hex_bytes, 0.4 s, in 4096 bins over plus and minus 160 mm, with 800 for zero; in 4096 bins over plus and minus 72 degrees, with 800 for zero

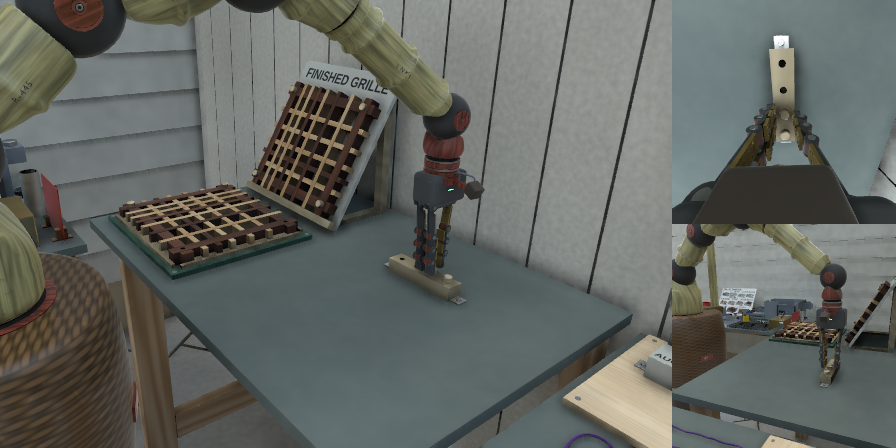R 197 477 975, 0 100 0, 78 0 62, 26. Base. Camera 1386, 1 39 92, 100 -2 0

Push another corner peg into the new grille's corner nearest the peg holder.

7F780484E800800800CD8800800800
